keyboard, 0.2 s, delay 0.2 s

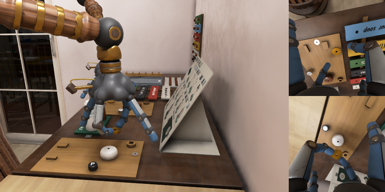R -92 294 595, 2 100 -1, 46 0 89, 28, tips 0 -24 163, 125 0 173, 0 23 163, -129 0 171. L -187 332 1116, 6 100 3, -48 0 88, 87, tips 0 59 179, 146 0 158, 0 -47 177, -146 0 158. Base. Camera 390, 0 30 95, 100 1 0

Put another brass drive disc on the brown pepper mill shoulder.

R> a19 r27 w31 e3 x15 index -4 0 2 L> f1 x30 thumb 0 -8 -8 middle 0 1 -2
